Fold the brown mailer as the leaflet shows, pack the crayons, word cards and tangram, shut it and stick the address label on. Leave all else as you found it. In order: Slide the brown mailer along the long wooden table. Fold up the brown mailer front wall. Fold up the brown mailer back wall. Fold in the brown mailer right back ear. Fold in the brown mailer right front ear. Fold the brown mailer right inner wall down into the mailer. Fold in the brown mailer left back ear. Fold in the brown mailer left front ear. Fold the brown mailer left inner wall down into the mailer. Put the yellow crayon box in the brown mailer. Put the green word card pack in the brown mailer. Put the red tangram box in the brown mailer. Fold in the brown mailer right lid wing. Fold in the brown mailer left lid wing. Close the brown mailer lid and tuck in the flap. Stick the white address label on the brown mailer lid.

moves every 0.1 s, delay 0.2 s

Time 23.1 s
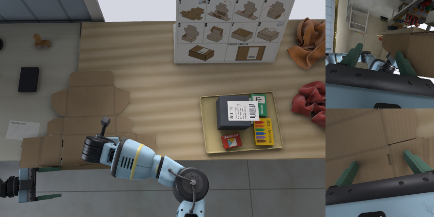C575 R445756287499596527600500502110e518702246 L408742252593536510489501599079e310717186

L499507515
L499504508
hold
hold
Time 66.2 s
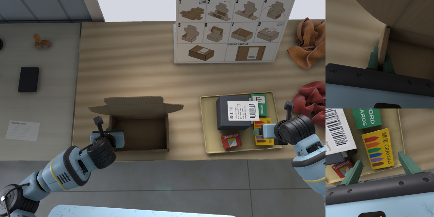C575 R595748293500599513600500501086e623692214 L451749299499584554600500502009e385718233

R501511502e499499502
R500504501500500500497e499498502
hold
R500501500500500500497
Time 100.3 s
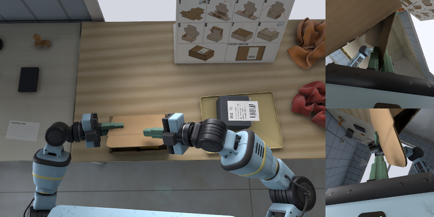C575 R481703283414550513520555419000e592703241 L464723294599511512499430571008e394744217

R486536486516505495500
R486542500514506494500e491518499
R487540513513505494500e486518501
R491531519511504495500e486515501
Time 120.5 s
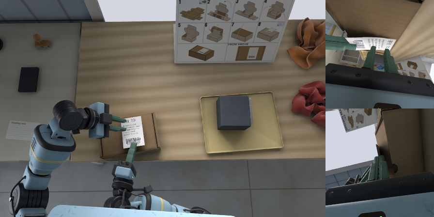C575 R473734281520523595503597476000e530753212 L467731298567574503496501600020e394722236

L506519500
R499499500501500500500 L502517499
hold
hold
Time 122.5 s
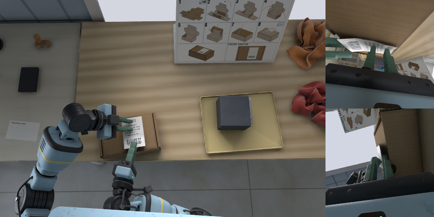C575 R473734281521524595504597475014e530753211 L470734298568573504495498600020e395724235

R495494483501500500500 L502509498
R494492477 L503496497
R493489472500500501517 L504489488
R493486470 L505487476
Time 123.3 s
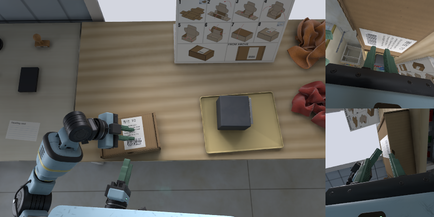C575 R469726262520523595503597476045e524754206 L473731287567574503495500600020e392726232

L501517496
L500509499
L500507499
hold
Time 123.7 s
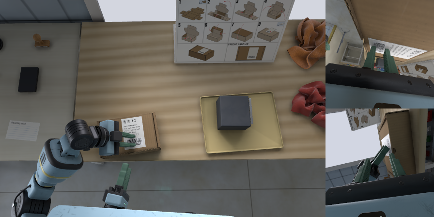C575 R469725261520523595503597476045e524752208 L473735284568574504495500600020e391729230

hold
hold
L498491499
L494476499498500501505
L485463499
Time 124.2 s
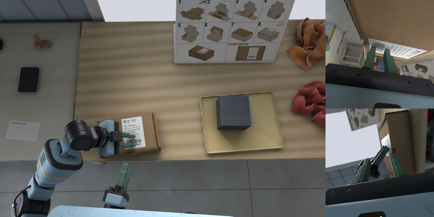C575 R469725261520523595503597476045e524753207 L472734284567574503495500600020e391729230

L474462496500500500518
L459462492
L448464489500500500511
L448469489
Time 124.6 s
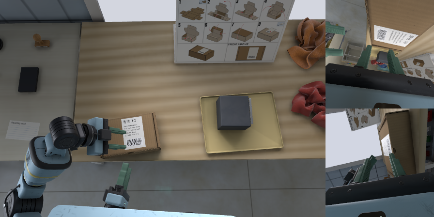C575 R469725261520523595503597476045e524753208 L461718282567574503495500600039e384721231

L457478491
L476489495
L492497498
hold
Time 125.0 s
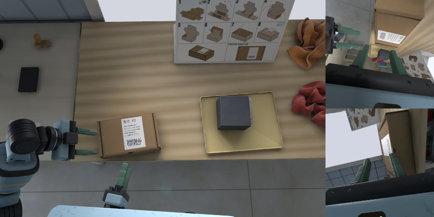C575 R468725261520523595503597476045e524753208 L444708278567574503495500600050e374716226

hold
L500500500
hold
hold
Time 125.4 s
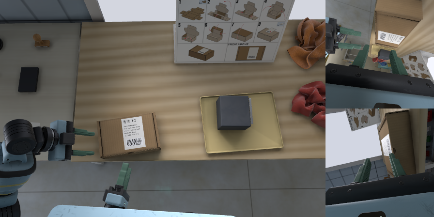C575 R469725261520523595503597476045e524753208 L443708278567574503495500600050e374716225

hold
hold
hold
hold
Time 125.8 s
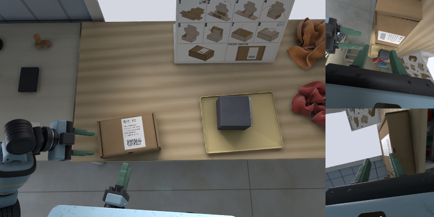C575 R469725261520523595503597476045e524753208 L443708278567574503495500600050e374716225

done
